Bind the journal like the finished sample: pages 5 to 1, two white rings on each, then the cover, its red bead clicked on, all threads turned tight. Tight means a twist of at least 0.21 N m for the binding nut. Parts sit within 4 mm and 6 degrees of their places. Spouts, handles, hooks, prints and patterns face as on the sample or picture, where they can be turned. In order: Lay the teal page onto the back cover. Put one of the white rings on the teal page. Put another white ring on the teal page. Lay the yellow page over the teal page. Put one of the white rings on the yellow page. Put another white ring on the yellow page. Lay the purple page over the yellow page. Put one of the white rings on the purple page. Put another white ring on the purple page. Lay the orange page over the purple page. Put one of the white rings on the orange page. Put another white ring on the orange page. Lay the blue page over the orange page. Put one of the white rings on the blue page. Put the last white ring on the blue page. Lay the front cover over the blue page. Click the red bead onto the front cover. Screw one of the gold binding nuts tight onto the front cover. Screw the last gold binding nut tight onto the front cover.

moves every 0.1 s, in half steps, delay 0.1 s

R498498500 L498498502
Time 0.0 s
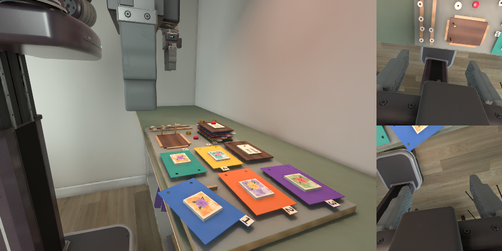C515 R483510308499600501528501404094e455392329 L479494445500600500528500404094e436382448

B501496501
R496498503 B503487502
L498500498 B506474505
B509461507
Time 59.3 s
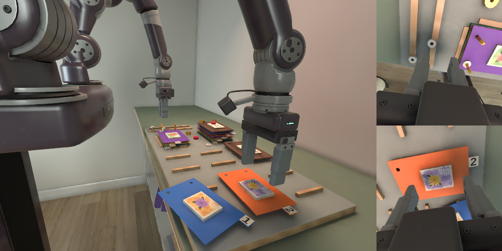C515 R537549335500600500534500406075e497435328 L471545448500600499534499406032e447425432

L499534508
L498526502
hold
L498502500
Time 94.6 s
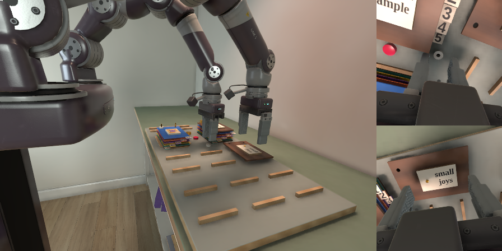C515 R551548388500600500530500404090e502452357 L519554406500600500546500411032e475444406

L496524502
L496526502
L496522500
L498514500
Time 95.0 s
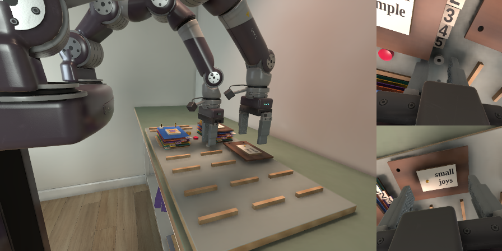C515 R551548388500600500530500404090e502452357 L519559406500600500546500411032e477447406

L498506500
hold
L498498498500500500482
hold
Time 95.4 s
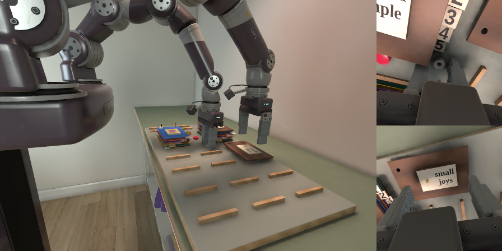C515 R550548388500600500530500404090e502452357 L519562406500600500546500411032e477449406

hold
hold
L498496500
L498482500
L498462500
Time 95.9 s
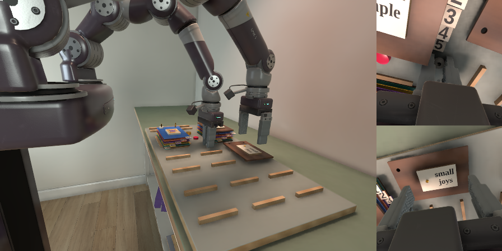C515 R551548388500600500530500404090e502452357 L519561406500600500546500411017e477448406

L498434500
L494412503
L481416514
L465434530
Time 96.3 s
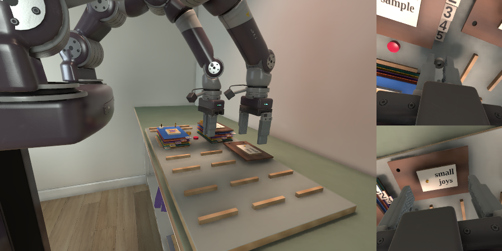C515 R551548388500600500530500404090e502452357 L519549406500600500546500411017e472439406

L443462550
L426484564
L419494569
L417496569
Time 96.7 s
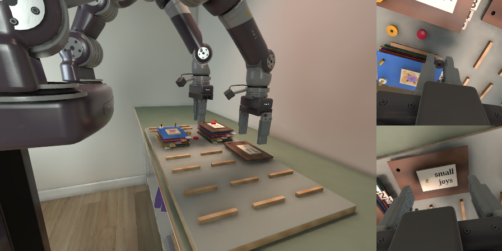C515 R550548388500600500530500404090e502452357 L508540416500600500546500411017e463429412

L415498569
L420500564
L443502548
L465506528
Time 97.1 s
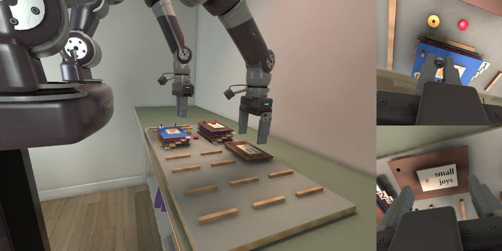C515 R550548388500600500530500404090e502452357 L491539430501600500546500411017e454424420

L483504514
hold
hold
L498498498
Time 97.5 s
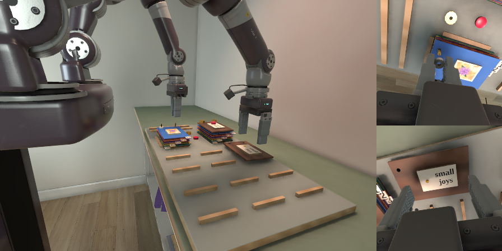C515 R551548388500600500530500404090e502452357 L486540434500600500546500411017e452424422

R498500498 L498500498
R498512500 L498514498
R496528500 L498528498
R496538500500498500500 L498530498
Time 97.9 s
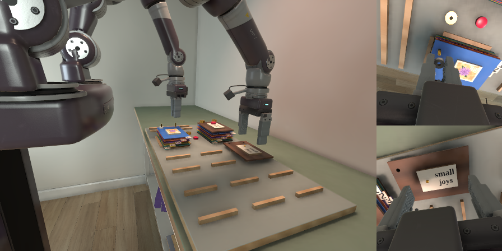C515 R550549388500600500530500404090e502453357 L486542434500600501546501411017e453424422

R496540500 L498526500
R496532500 L498522500
R498520498 L498520498
R498510498 L498522498
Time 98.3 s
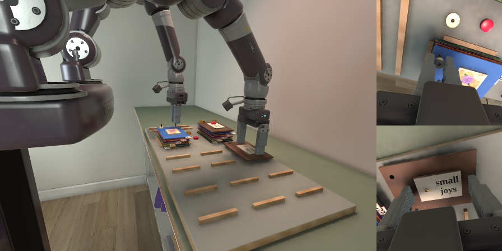C515 R550558388500600500530500405090e503458358 L486548434500600500546501411017e457428424

L500522500
L498512500
L498502498
hold
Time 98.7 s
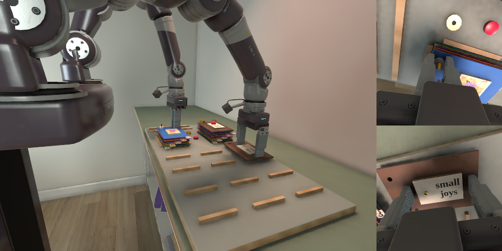C515 R550559388500600500530500405090e504459358 L486552434500600500546501411017e459431424

R498498498500500500480
hold
hold
hold
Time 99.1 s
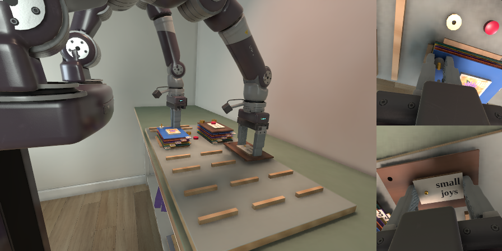C515 R550559388500600500530500405072e504459358 L486552434500600501546501411017e459431424

hold
hold
L498498498498500500512
hold
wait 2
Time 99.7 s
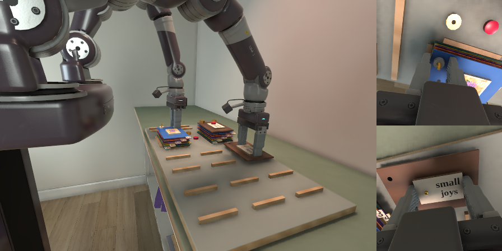C515 R550559388500600500530500405072e504459358 L486552434500600500546500411029e459431425

R500490498 L500488500
R500476498 L500470500
R496454500 L503454508502502500507
R488434501 L513444525502504500500
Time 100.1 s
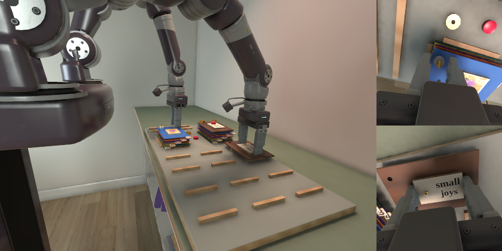C515 R550557388500600500530500405072e503457358 L486549434500600500546500411029e458429424

R474430505 L527454550500510500500
R455446511 L542480574498516500500
R436468519 L544500576500516500500
R418486526500498502500 L532508555502510500500
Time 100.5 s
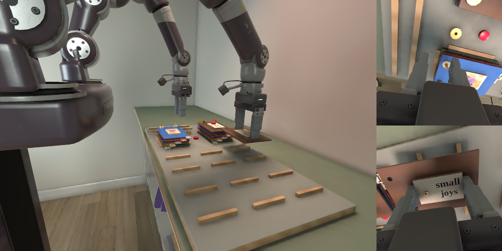C515 R545544389501600500530500405072e498446357 L492541444500600499539500408036e456427428

R404498526 L515506529502506500500
R398502526500498502500 L505502510
R396502527500498500500
R398502528500498500500
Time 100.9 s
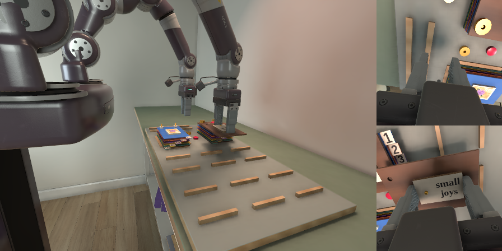C515 R526543395500600500531500405072e488439360 L496542452499600500534500406036e458431432

R400504528500496502500
R400506528
R400504526
R402504526500498502500
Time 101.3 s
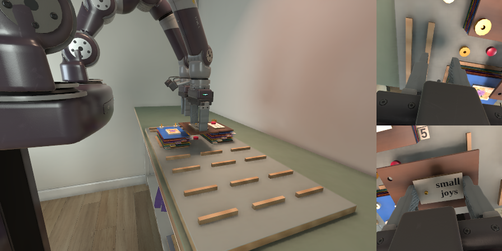C515 R505544401501600500533500406072e477435364 L496542452500600500534500406036e458431432

R418502522
R441502514
R467502507
R486500501 L500498498
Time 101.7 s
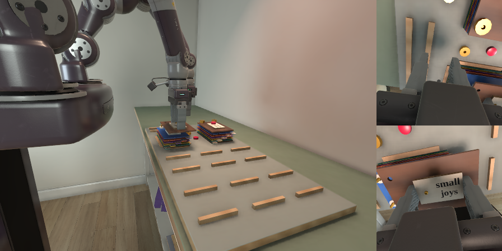C515 R488545406501600500534499406072e468433368 L496542452500600500534500406036e458431432

hold
hold
hold
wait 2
L500498496
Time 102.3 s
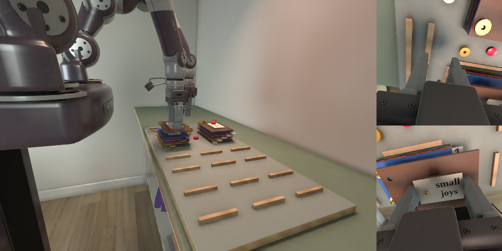C515 R487545407500600500534500406072e467433368 L496542453500600500534500406036e458431432

hold
hold
hold
R495498509
R492500521
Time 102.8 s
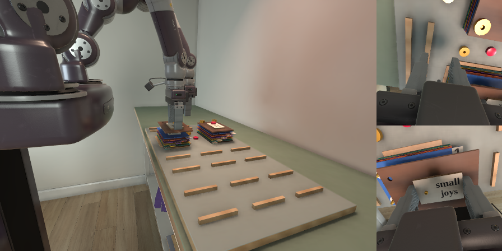C515 R487545407500600500534500406072e467433368 L497542452500600500534500406036e459431432

R489500529
R489502531 L498498498
R492504523
R497508510
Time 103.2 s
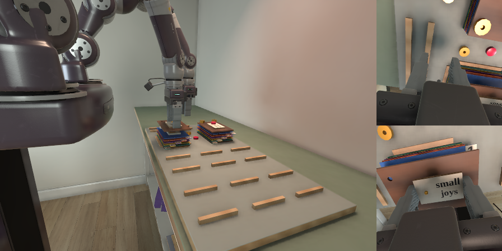C515 R485545412500600499534499406072e466435371 L497542452500600500534500406036e458431432

R498512500
R498514498
R498514498
R500516498
